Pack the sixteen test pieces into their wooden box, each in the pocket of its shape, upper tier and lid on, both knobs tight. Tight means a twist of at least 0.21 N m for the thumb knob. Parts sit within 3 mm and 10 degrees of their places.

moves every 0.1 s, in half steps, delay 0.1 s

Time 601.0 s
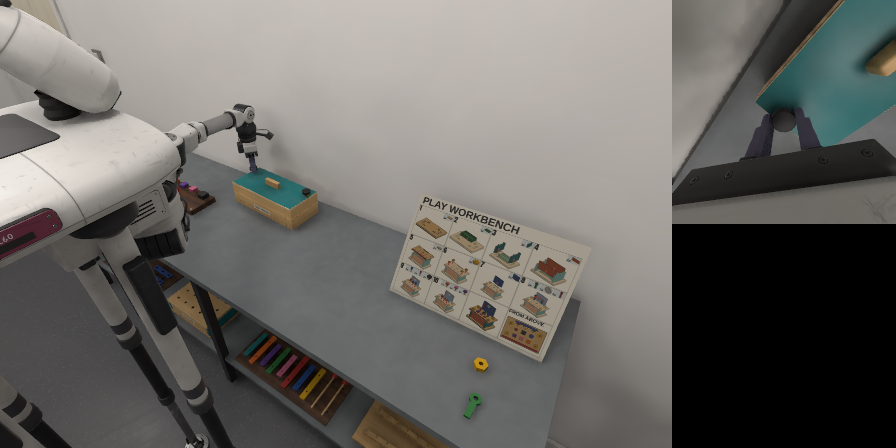C538 R412682578500600500515500401030e373621496

R500500500500602500500
R500500500500602500500
R500500500499600498500
R500500500499600498500
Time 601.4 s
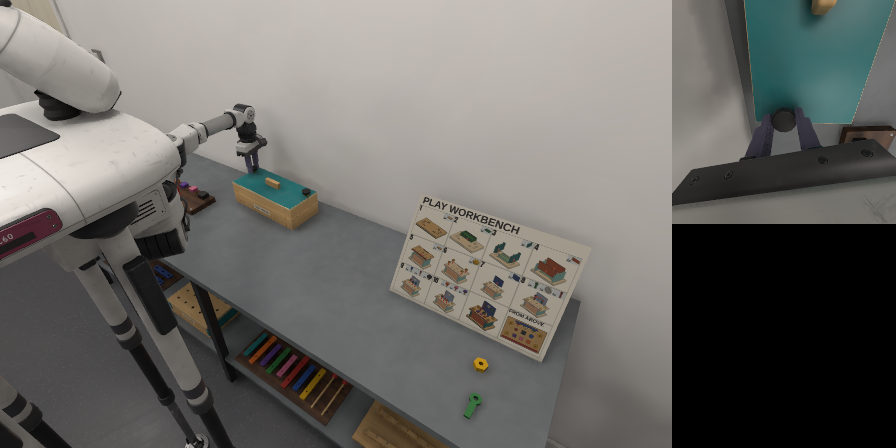C538 R412682578500600500450500413030e373622496

R500500500500602500500
R499500498500602500500
R499500498500602500500
R499500498500596500500
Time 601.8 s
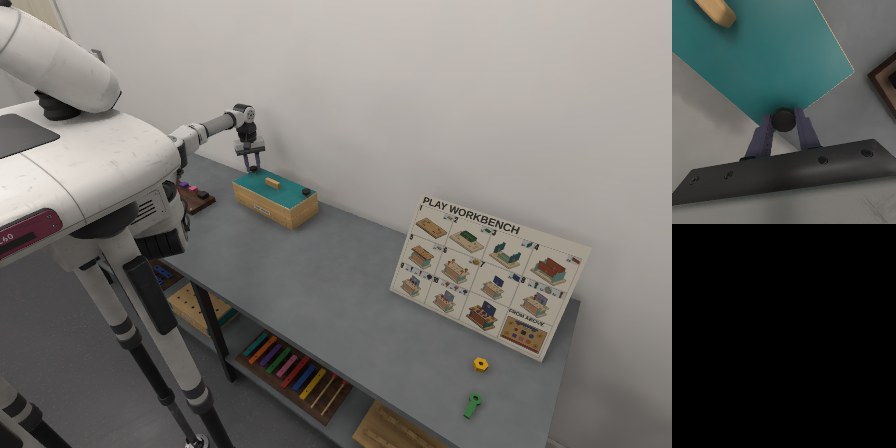C538 R412682578500600500404500471030e373623496

R499500498500572500500
R499500498500546500514
R499500498500522500507
hold
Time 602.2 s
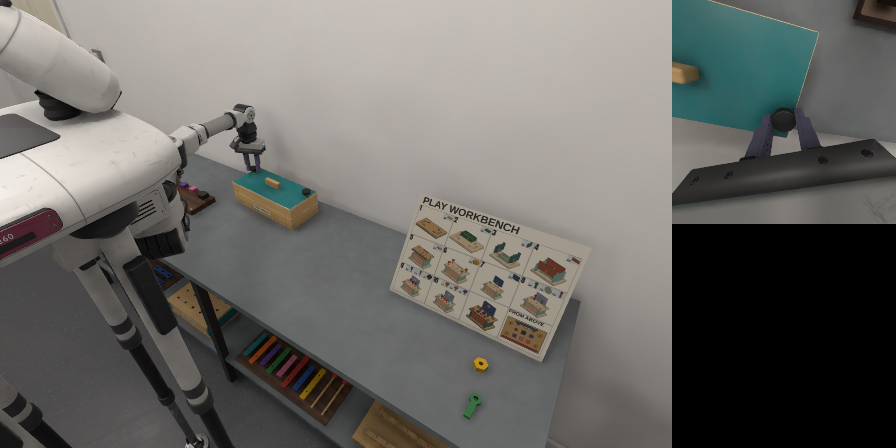C538 R412682578500600500403500525030e373623496

hold
hold
hold
R501500502498494500500
